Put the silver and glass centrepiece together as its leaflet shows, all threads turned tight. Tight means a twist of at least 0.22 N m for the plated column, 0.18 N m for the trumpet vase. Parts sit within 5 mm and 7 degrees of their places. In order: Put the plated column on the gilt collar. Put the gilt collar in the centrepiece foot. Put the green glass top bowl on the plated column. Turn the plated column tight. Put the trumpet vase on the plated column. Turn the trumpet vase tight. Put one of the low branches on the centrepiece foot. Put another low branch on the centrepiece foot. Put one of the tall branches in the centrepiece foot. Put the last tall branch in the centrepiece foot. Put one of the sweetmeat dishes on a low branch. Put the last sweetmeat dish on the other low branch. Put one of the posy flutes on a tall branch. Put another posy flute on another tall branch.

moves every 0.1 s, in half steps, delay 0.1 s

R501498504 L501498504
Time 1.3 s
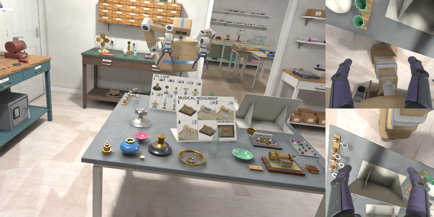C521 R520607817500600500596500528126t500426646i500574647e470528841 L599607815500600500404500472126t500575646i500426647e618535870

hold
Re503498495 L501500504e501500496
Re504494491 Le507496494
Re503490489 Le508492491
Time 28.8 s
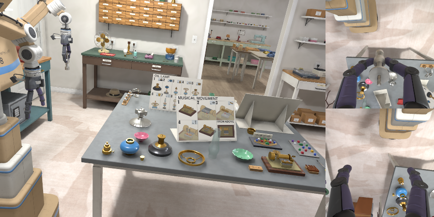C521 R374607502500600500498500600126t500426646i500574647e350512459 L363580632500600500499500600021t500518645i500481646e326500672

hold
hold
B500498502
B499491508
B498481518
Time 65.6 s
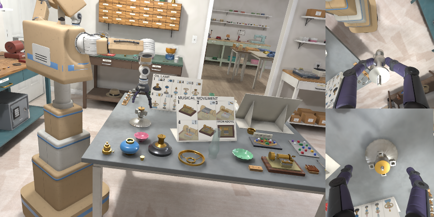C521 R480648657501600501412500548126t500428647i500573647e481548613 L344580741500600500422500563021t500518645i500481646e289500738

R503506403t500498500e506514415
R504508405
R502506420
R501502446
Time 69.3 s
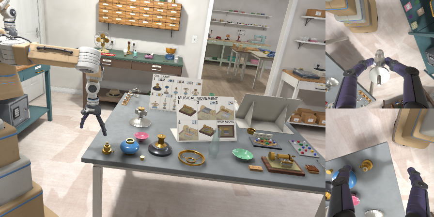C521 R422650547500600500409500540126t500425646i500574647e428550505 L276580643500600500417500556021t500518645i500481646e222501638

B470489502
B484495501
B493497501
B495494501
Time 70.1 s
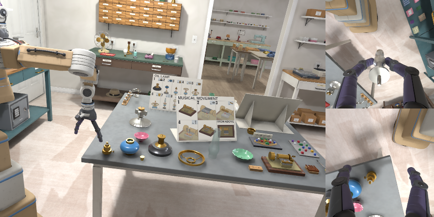C521 R421650531500600500408500539126t500425646i500574647e427550487 L274580625500600500416500555021t500518645i500481646e219501618

B474466507
B470461508
B468457509
B466455509
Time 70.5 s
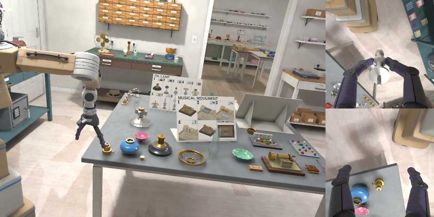C521 R428650516500600500407500537126t500425646i500574647e433550474 L278580607500600499415500553021t500518645i500481646e224501599

B464453510
B463451510
B463451510
B464453510
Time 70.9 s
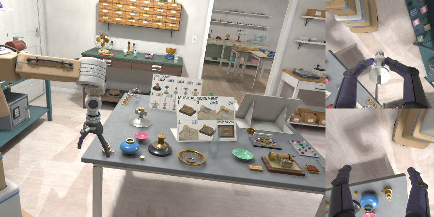C521 R437650496500600500406500534126t500425646i500574647e443550455 L285580583500600500414500550021t500518645i500481646e230501575

B465454510
B466456509
B468459508
B472463508
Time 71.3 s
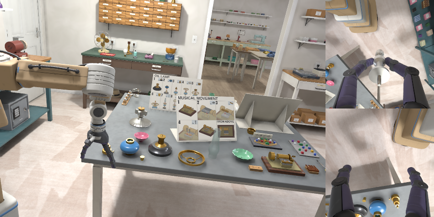C521 R446650478500600500405500532126t500425646i500574647e454550437 L291580560500600500412500548021t500518645i500481646e237501550

B476469507
B480474506
B484479504
B489485503
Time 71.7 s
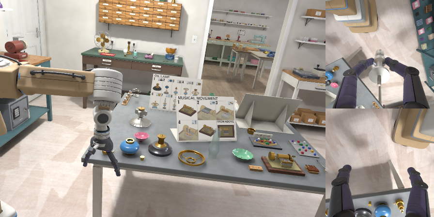C521 R452650466500600500405500530126t500425646i500574647e461550424 L296580546500600500411500546021t500518645i500481646e242501533

B494492502
hold
hold
hold
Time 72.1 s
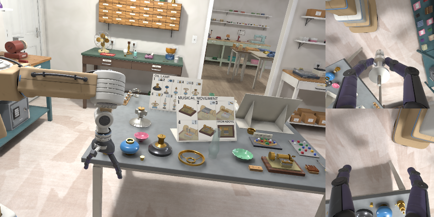C521 R453650464500600500404500530126t500425646i500574647e464550420 L297580542500600500411500546021t500518645i500481646e244501528

hold
hold
B500498501
B501492503
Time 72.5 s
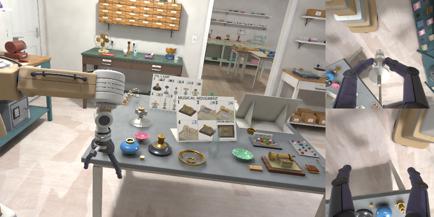C521 R453650463500600500404500529126t500425646i500574647e464550420 L297580542500600500411500546021t500518645i500481646e244501528

B503482506
B505471509
B507461513
B508453516
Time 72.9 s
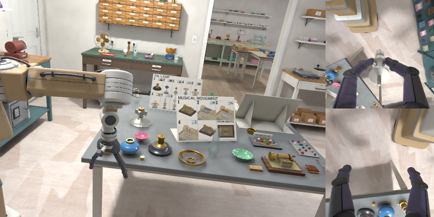C521 R461650464501600500404500528126t500425646i500574647e470550420 L303580539500600499410500544021t500518645i500481646e249501524

B509445518
B510440520
B512434522
B512431523
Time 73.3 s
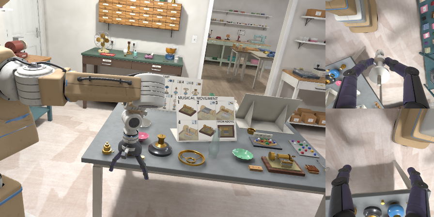C521 R482650464500600500402500522126t500425646i500574647e493550421 L320580531500600500408500539021t500518645i500481646e266501514

B512430523
B512430523
B512433522
B511438520
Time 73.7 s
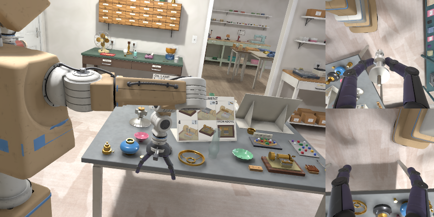C521 R509651466500600500401500516126t500425646i500574647e522550424 L344580522500600500406500533021t500518645i500481646e290501502

B510441519
Lt500475489i500539477 B509448517
B507458514
B506467511
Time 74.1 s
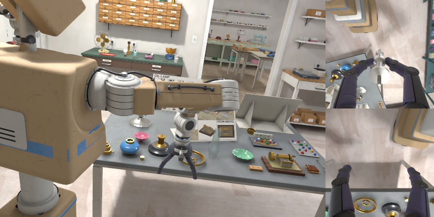C521 R531651469500600500401500510126t500425646i500574647e546550428 L362580516500600500404500528021t500519645i500481646e310501493

B504477508
B502487505
B503492505
B509486513
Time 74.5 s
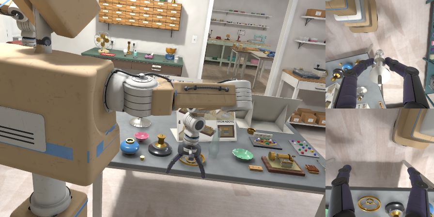C521 R538650471500600500400500508126t500425646i500574647e557550431 L368580514500600500403500526021t500519645i500481646e319501489

R500498500 B518475524
B522470530
B520473527
B513482517
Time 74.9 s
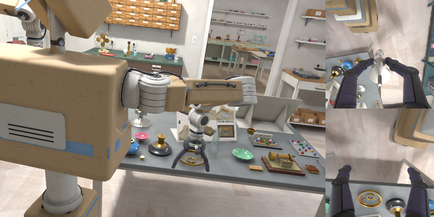C521 R546651484500600500400500501126t500425646i500574647e566550443 L374580516500600499402500519021t500519646i500481646e326501487

B506491507
B507490504
B513482505
B520473507
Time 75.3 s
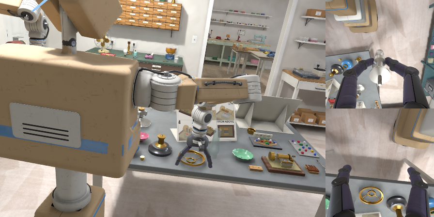C521 R549649489501600501400501499126t500425646i500574647e572550450 L376580515501600500401501517021t500519646i500481646e329501486

B526464510
B531456512
B536451514
B539447515
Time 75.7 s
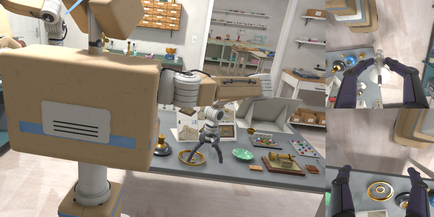C521 R566650502500600500400500496126t500425646i500574647e587550462 L393580524500600499401500514021t500519646i500481646e345500492

B540445515
B540444515
B539447515
B537449514
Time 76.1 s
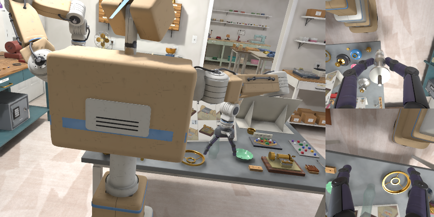C521 R588650521500600500400500492126t500425646i500574647e610550481 L413580535500600500400500509021t500519646i500481646e367501501

B532456512
B528462511
B523469509
B516478506
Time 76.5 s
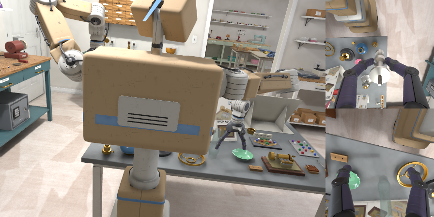C521 R604650536500600500401500488126t500425646i500574647e629550499 L429580544500600500400500506021t500519646i500481646e385501508

B508488503
hold
hold
hold
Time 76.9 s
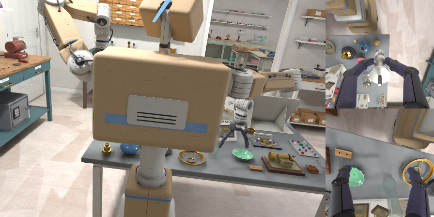C521 R608650539500600500401500487126t500425646i500574647e636550504 L433580546500600500400500505021t500519646i500481646e390501511

hold
hold
hold
hold
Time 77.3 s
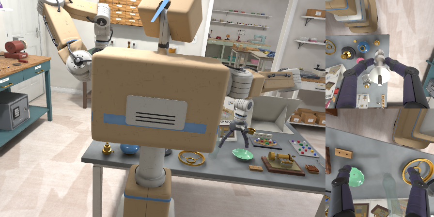C521 R608650540500600500401500487126t500425646i500574647e635550504 L433580546500600500400500505021t500519646i500481646e391501511

hold
R517486508504506499500
R540476517507510496500
R561476532511518495500
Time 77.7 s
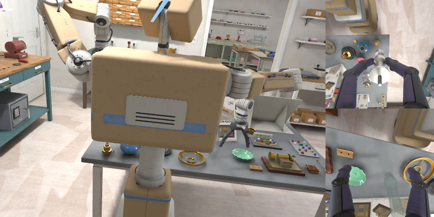C521 R610649541501600502401501490126t500425646i500574647e636550503 L433580546500600500400500505021t500519646i500481646e391501511

R571482544515524494500
R571498556519530492500
R562518561522534491500
R545540562529538492500
